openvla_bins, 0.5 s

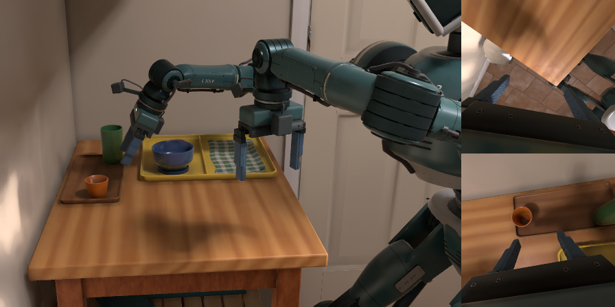R -247 -1 1352, -48 84 25, -20 -38 90, 74. L 71 26 1071, -2 94 35, 87 -16 48, 110. Base. Camera 1320, 2 -94 -34

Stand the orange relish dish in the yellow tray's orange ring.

80 146 98 120 143 131 171 128 128 128 128 128 128 255 128 128 128
